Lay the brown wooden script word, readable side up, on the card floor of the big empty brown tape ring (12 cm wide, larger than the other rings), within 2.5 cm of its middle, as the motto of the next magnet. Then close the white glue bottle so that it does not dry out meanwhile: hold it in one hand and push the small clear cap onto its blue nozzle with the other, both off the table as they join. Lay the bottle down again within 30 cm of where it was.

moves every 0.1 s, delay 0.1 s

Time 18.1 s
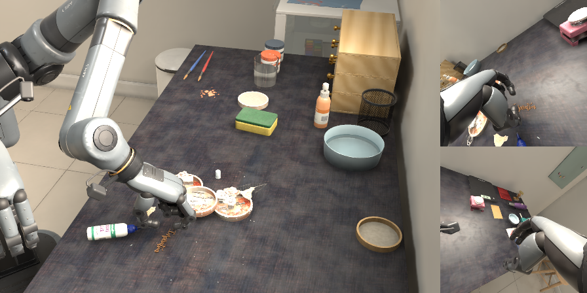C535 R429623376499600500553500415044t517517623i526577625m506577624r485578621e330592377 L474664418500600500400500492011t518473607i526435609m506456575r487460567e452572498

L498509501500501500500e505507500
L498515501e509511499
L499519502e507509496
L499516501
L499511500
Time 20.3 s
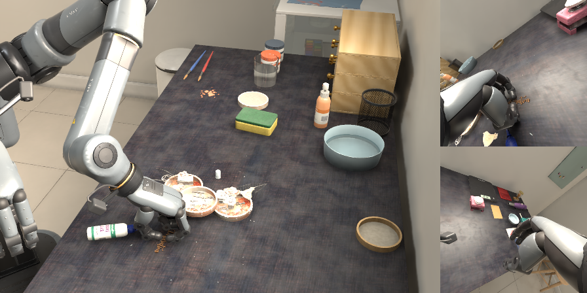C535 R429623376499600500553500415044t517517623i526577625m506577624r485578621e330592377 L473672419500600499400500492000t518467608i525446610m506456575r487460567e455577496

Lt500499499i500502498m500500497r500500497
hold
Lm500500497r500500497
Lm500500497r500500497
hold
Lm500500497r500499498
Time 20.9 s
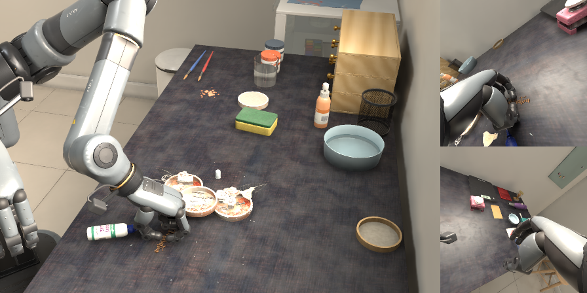C535 R429623376499600500553500415044t517517623i526577625m506577624r485578621e330592377 L473672419500600500400500492000t518467607i525446609m506456570r487460562e455577496

hold
L500500501
L500498501
L500494501t500497500i500503499r500500499
L500489500t500497499
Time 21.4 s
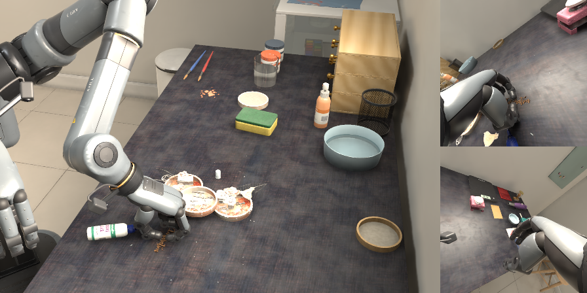C535 R429624376499600500553500415044t517517623i526577625m506577624r485578621e330592377 L473671419500600500400500492000t517467608i525446609m506456568r487459561e455577497

L500484500
L499479500t501496499
L499476500
L500476500
L500485500
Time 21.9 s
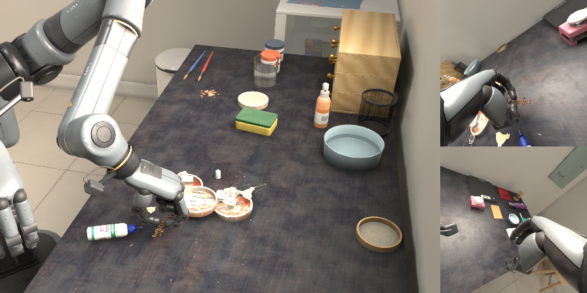C535 R429623376499600500553500415044t517517623i526577625m506577624r485578621e330592377 L473660419500600500400500493000t517467608i525446609m506456568r487459560e455575502

L500495500
hold
hold
L506496503500501500500
L513492507500502499500
L521487511500502499500
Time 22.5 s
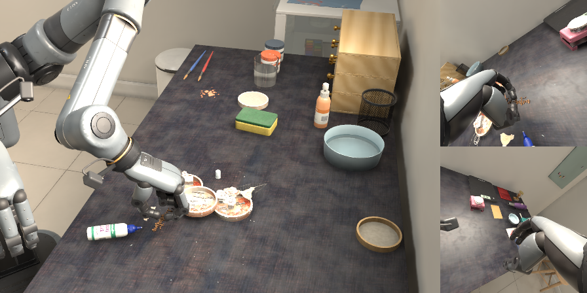C535 R429624376499600500553500415044t517517623i526577625m506577624r485578621e330592377 L474658419500600500400500493000t517467608i525446609m506456568r487459560e455575503

L527484515500503499500
L532480517500503498500
L536477519501504498500
L539476521501504498500
L538476521500504497500
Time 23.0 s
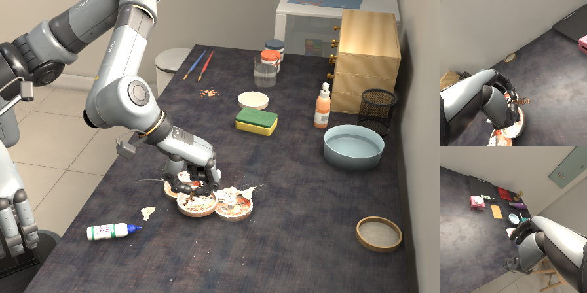C535 R429623376499600500553500415044t517517623i526577625m506577624r485578621e330592377 L492647428503600500400503500000t517467608i525446609m506456568r487459560e458582520

L535478519500504497500
L532480516500503498500
L526484513500502498500
L519488510500502499500
L510494505
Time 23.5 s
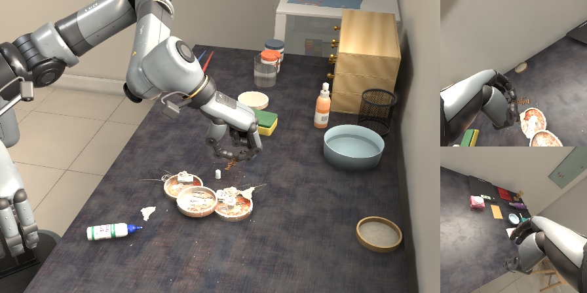C535 R429623376499600500553500415044t517517623i526577625m506577624r485578621e330592377 L508637437506600499400506506000t517467608i525446609m506456568r487459560e459589528

hold
L500500500501500499500
hold
hold
L501499501
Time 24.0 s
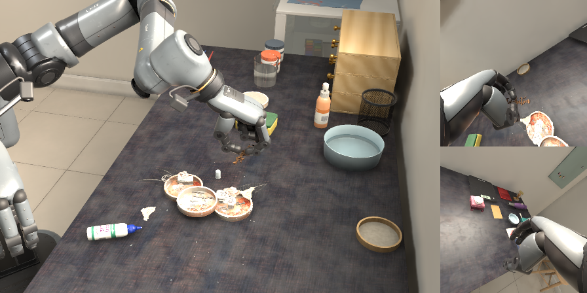C535 R429624376499600500553500415044t517517623i526577625m506577624r485578621e330592377 L511635438507600500400507507000t517467608i525446609m506456568r487459560e460590529

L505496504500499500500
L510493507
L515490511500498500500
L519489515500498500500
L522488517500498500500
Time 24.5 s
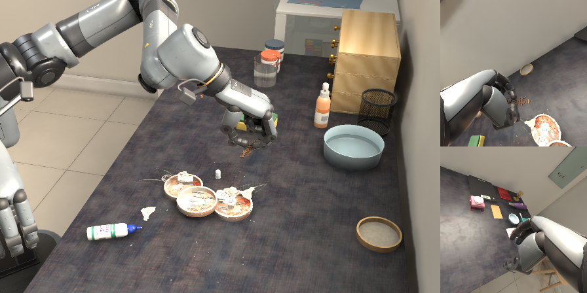C535 R429623376499600500553500415044t517517623i526577625m506577624r485578621e330592377 L515632441507600500400507505000t517467608i525446609m506456568r487459560e460591530

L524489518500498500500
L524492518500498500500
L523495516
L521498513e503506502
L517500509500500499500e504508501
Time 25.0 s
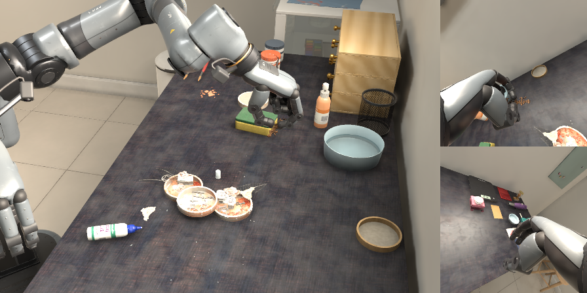C535 R429623376499600500553500415044t517517623i526577625m506577624r485578621e330592377 L529627451506600500400506502000t517467608i525446609m506456568r487459560e460594533

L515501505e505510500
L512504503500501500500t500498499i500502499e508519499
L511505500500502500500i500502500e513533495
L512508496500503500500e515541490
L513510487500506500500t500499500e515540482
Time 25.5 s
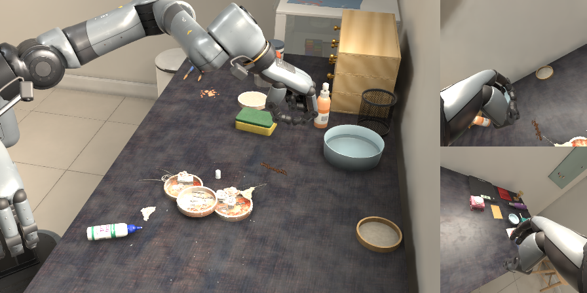C535 R429623376499600500553500415044t517517623i526577625m506577624r485578621e330592377 L536629453507600500400507504000t518463607i524449608m506456568r487459560e464603532

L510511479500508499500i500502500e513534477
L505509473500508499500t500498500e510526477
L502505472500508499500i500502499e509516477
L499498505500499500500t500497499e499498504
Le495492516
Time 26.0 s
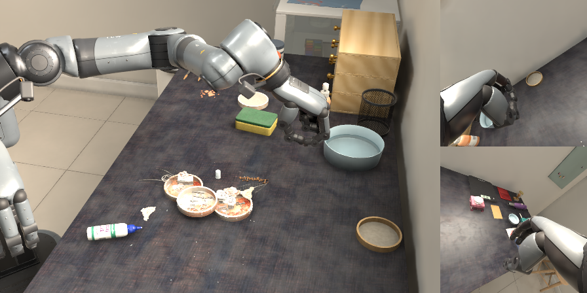C535 R429624376499600500553500415044t517517623i526577625m506577624r485578621e330592377 L540633441506600499402506517000t517463607i524451608m506456568r487459560e470619522

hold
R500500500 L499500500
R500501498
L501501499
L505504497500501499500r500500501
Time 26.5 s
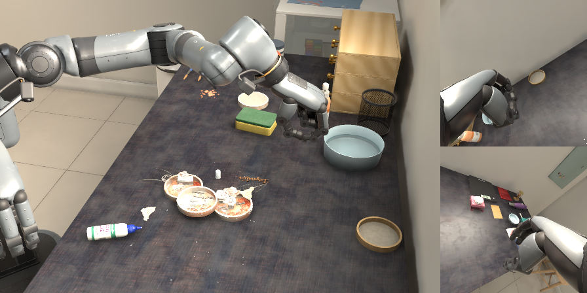C535 R429624376499600500553500415044t517517623i526577625m506577624r485578621e330592377 L540633446506600499401507513000t517462607i524451608m506456568r487459560e469617524

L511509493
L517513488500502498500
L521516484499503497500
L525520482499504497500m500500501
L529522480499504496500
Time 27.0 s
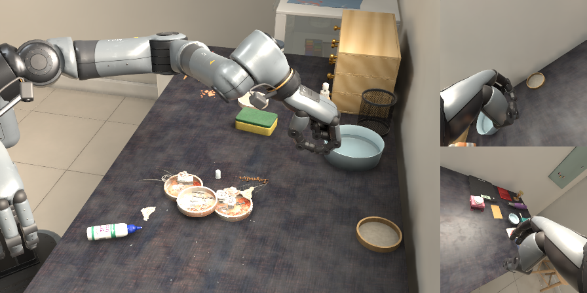C535 R429624376499600500553500415044t517517623i526577625m506577624r485578621e330592377 L547638441509600498402509516000t517462607i524451608m506456568r487459561e471622518

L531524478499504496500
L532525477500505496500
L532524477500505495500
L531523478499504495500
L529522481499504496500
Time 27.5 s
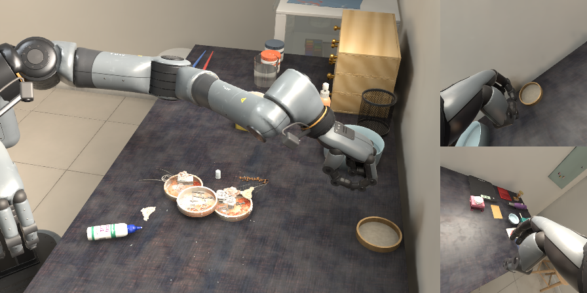C535 R429624376499600500553500415044t517517623i526577625m506577624r485578621e330592377 L564651429514599497404514524000t517462607i524451608m506456569r487459561e472629500

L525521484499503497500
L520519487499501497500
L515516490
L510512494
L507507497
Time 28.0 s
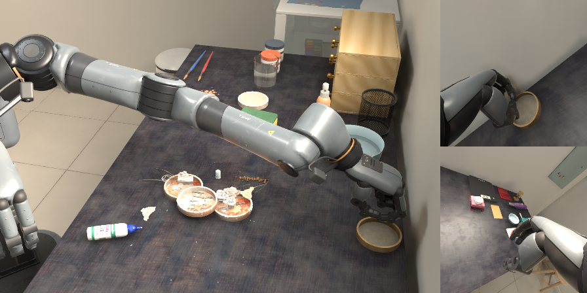C535 R429624376499600500553500415044t517517623i526577625m506577624r485578621e330592377 L577664420518598495406518528000t517462607i524451608m506456569r487459561e468627475

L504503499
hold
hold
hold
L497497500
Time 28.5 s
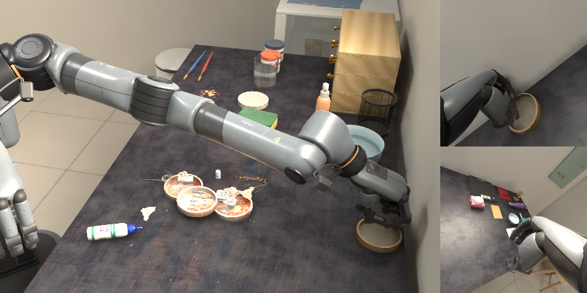C535 R429624376499600500553500415044t517517623i526577625m506577624r485578621e330592377 L578665419518598495406519528000t517462607i524451608m506456569r487459561e467626471

L493491501t500499500i500501500
L489484505500501500500t500505502i501493502m500500501r500500501
L484481508500502501500t500515504i501483504m500500504r500501504
L476483515501506503500t500523505i503474504m500500505r500501505
L470488523503511504500t500520503i502478503m500500505e505501558
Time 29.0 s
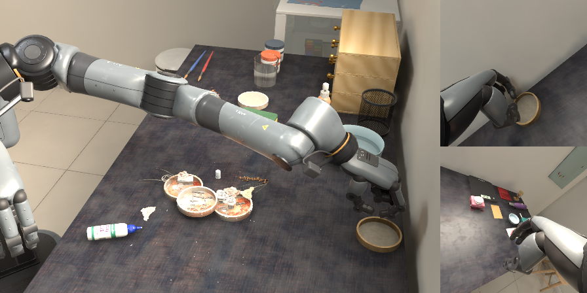C535 R429624376499600500553500415044t517517623i526577625m506577624r485578621e330592377 L572658422518598495406519530006t517471610i525440611m506456571r487460563e471630485

L467493530504515505500i501484501r500500502e502495561
L465497533504517505500t500506499m500500501
L465499533504518506500t500503500
L465499533504518506500t500502500
L465499533504518506500
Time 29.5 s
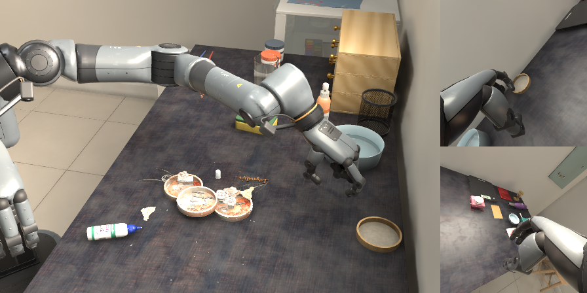C535 R429624376499600500553500415044t517517623i526577625m506577624r485578621e330592377 L554655439510599498418510557034t517488612i527420613m506456575r487460566e471627517

L465499533504518506500
L465498532504518506500e484488536
L464498530504518506500
L465500531504518506500
L466500532504518506500
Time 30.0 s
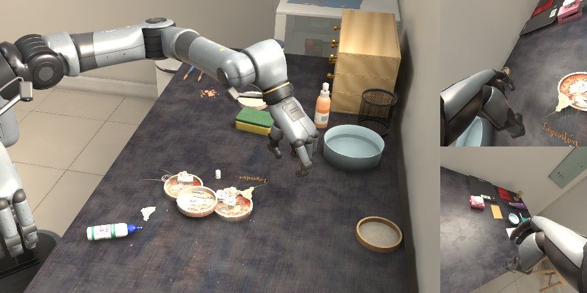C535 R429624376499600500553500415044t517517623i526577625m506577624r485578621e330592377 L532654458502600504445498583034t517488612i527419613m506456575r487460566e461622542

L467500531504517506500
L470503528504515505500
L478512521503511504500
L487520513502507504500
L494520506
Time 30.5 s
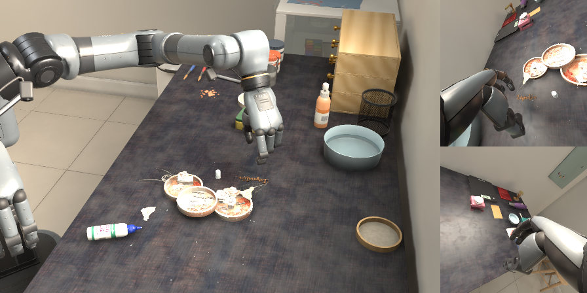C535 R429624376499600500553500415044t517517623i526577625m506577624r485578621e330592377 L519657471498600510465490593034t517488612i527419613m506456575r487460566e455631549

L498514502500501501500
L500507500
L500502500
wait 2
L500504501
L500508501
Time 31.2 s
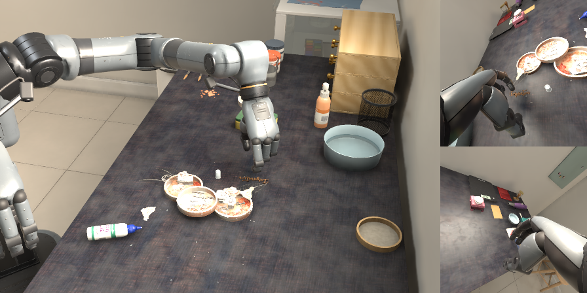C535 R429624376499600500553500415044t517517623i526577625m506577624r485578621e330592377 L518662471497599510467490594034t517488612i527419613m506456575r487460566e453634550

L501511501
L501512500
L501512500
L501512500
L500511500
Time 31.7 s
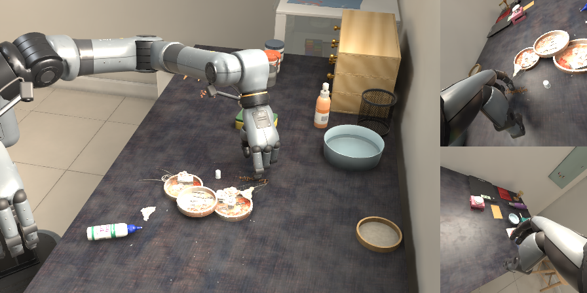C535 R429624376499600500553500415044t517517623i526577625m506577624r485578621e330592377 L519668472496599510467489594034t517488612i527420613m506456575r487460566e452636551

L500510501
L500510502i500498502
Li500497502
Li500496503
hold
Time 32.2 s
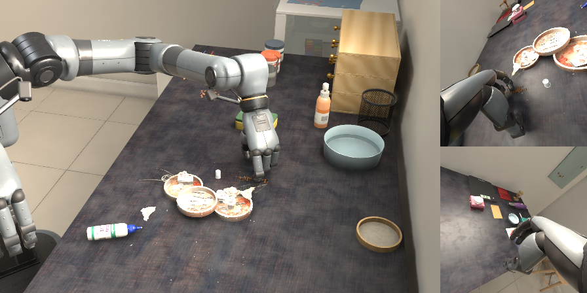C535 R428623376500600500553500415044t517517623i526577625m506577624r485578621e330592377 L519669471497600508467491594033t517488612i527421611m506456575r487460566e452637551

L500508502i500495504
L500505502
L500502502i500494504
L502503504
L504504506i500494503
L506505509i500495502
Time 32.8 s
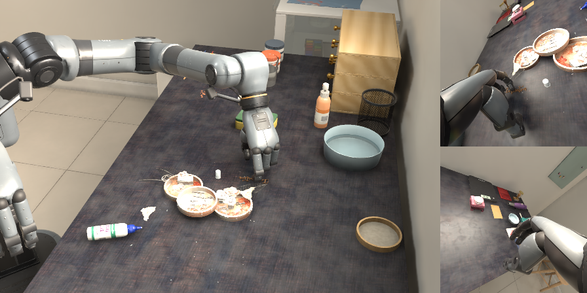C535 R429624376499600500553500415044t517517623i526577625m506577624r485578621e330592377 L519668472497600508467491594034t517489612i527419613m506456575r487460566e452637551

L508505512
L510506515
L511506517i500500501
L510506517i500502500
L508504514i500503500
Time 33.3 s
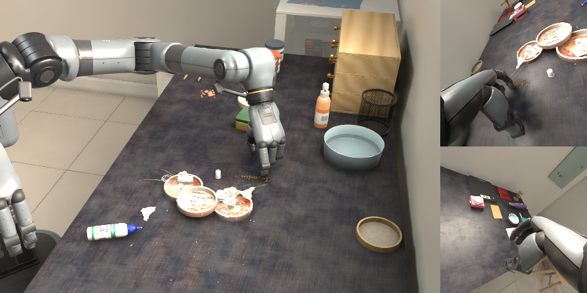C535 R429623376499600500553500415044t517517623i526577625m506577624r485578621e330592377 L523668478497600508467491594036t517488612i527415615m506456575r487460566e452637551

L506504511i499504499
L505504508
Li500503500
Li500503500
hold
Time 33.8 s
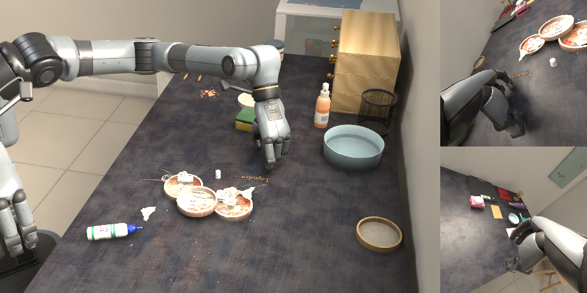C535 R429624376499600500553500415044t517517623i526577625m506577624r485578621e330592377 L526669482497600509467491594034t517488612i527419613m506456575r487460566e452637551

hold
L500498502
L499494502i500501501
L496488500499500499500e498497504
L492485497496500498500i500499500e495501506
L486488495493500498500
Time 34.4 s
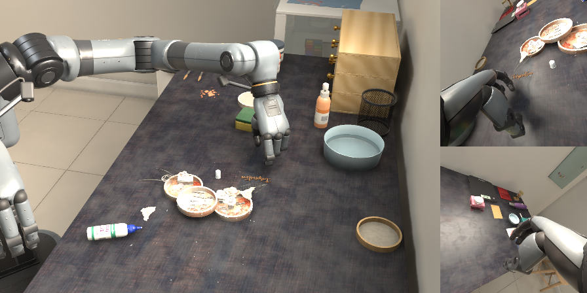C535 R429624376499600500553500415044t517517623i526577625m506577624r485578621e330592377 L525666483498600508467492594034t517488612i527420614m506456575r487460566e451636552

R500499500 L483492495491500498500
L486495496492500498500
L490497498495500498500
L495499499
L499500499499501500500
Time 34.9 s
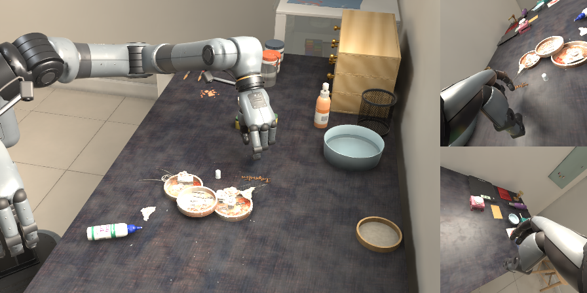C535 R429623376499600500553500415044t517517623i526577625m506577624r485578621e330592377 L518662480502600496466505594034t517488612i527419613m506456575r487460566e444643556

hold
hold
Li500499500
Lt515492503i501490502m500500505r500500502
Lt539473501i502473503m500489531r500501515
Lt552450488i505450492m500446550r499475546
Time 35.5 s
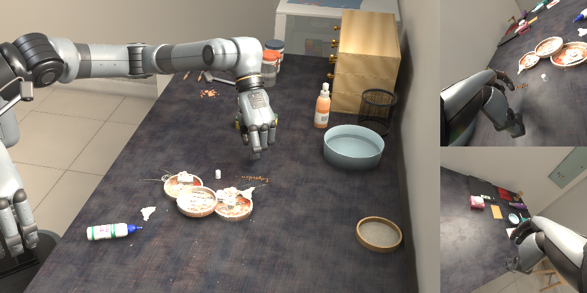C535 R429623376499600500553500415044t517517623i526577625m506577624r485578621e330592377 L518662480502600495467505594034t520487613i527417614m506456576r487460567e445643556

Lt539433471i505453485m500403529r494424546
Lt505431461i503471485m500402495r492403519
Li501488490r492418485
Lt486479487i501493493m500488491r497468485
Lt494498501i500499500m500509507r499493494
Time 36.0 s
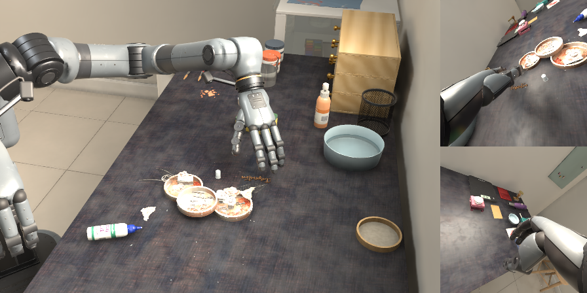C535 R429623376499600500553500415044t517517623i526577625m506577624r485578621e330592377 L518662480502600495467505594030t568404578i533362601m506353607r480369609e445643556

Lt495508510i499511510m500555521r503526515
Lt489514515i498520517m500595495r507577509
Lt479518515i497523516m500593455r508597471
Lt480515510i498516510m500554440r505573446
Lt486510505r501527448
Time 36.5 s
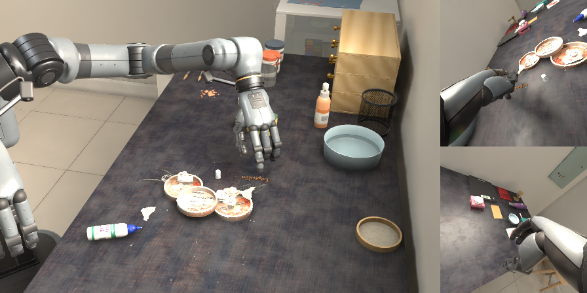C535 R429623376499600500553500415044t517517623i526577625m506577624r485578621e330592377 L518662480502600495467505594000t551412590i531377614m506446607r486435613e445643556

Lt494505501i499507504
Lt497503500m500500496r500499492
Lt498501499m500500498r500500497
L499504501t498501501
L498509502t499500500
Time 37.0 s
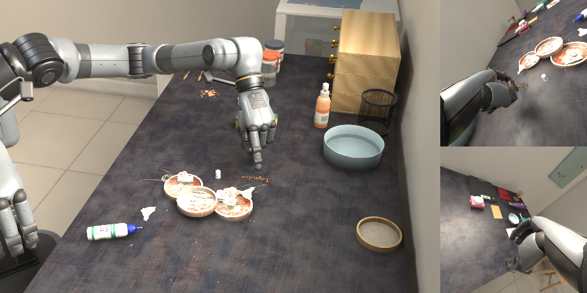C535 R429623376499600500553500415044t517517623i526577625m506577624r485578621e330592377 L518662480502600495467505594000t536423594i530389621m506460565r487462561e445643556

L499512502
L499513502
L499513501
L499511500
L500506500
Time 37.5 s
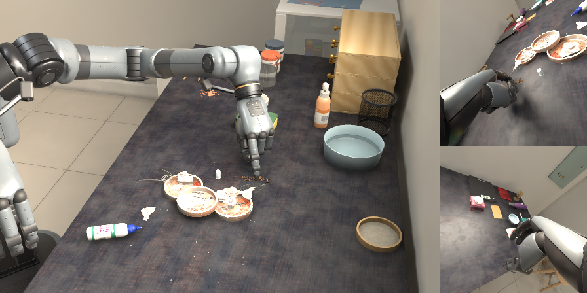C535 R429623376499600500553500415044t517517623i526577625m506577624r485578621e330592377 L518668481502600495467505594000t535423594i530390621m506459565r487463560e443645557

hold
Li500501500
L500503500
hold
L501502502i500502501
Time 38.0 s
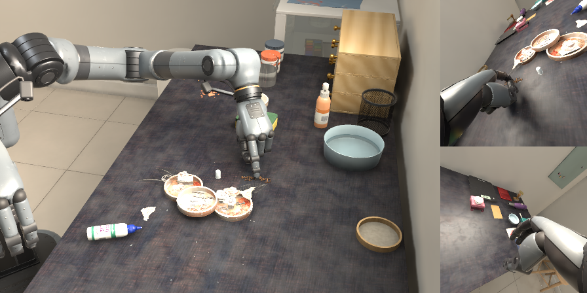C535 R429623376499600500553500415044t517517623i526577625m506577624r485578621e330592377 L518669481502600494467506594000t535423594i530389620m506459565r487463560e442646557

L503502505
L505502509i500503501
L507502511i500504501
L508502513i499505502
L508502514
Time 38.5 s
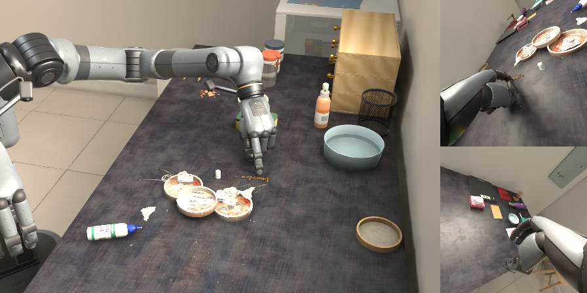C535 R429623376499600500553500415044t517517623i526577625m506577624r485578621e330592377 L520669485502600494468506594000t535423594i530388620m506459565r487463560e442646557

L508501513i500504502
L507501512
R500500500 L505501510
L504501507
L502501504i500504501
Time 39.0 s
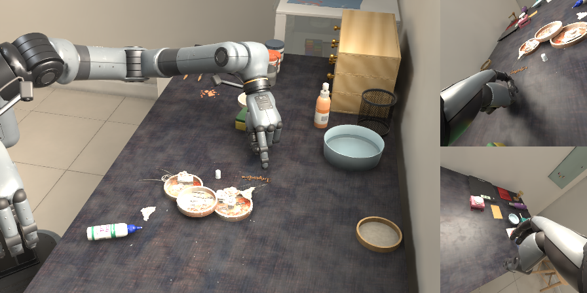C535 R429623376499600500553500415044t517517623i526577625m506577624r485578621e330592377 L524669491502600494467506594000t535423594i530390621m506459565r487463560e442646557

hold
hold
hold
L500495501i500502501
L500488500
L499481493i500499500e506490500
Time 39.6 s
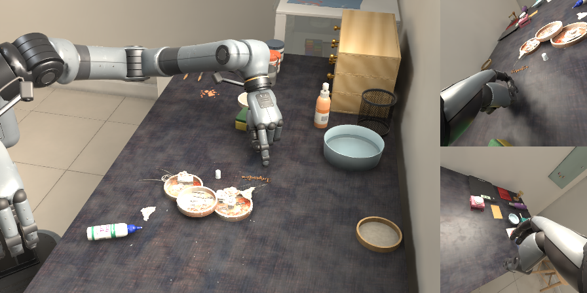C535 R429623376499600500553500415044t517517623i526577625m506577624r485578621e330592377 L524667491502600495467505594000t535423594i529393622m506459565r487463560e443645557

L498479487i500498499e507489499
L498487490i500498499
R500500500
Li500499500
hold
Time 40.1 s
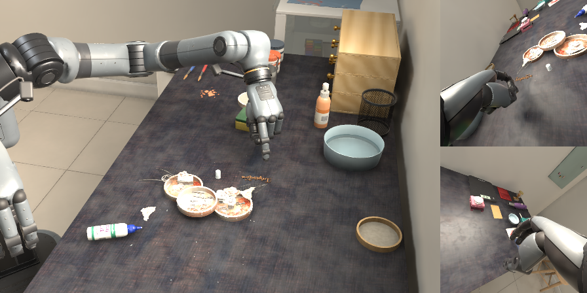C535 R429623376499600500553500415044t517517623i526577625m506577624r485578621e330592377 L523661488502600495467505594000t535423594i529391621m506459565r487463560e445642556

hold
L499499500t500507508m500500501
Lt497528524i500502502m500499503r500499501
Lt491555531i499504503m500498507r500499503
Lt486575521m500499507r500498506
Lt486558508m500499506r500498506
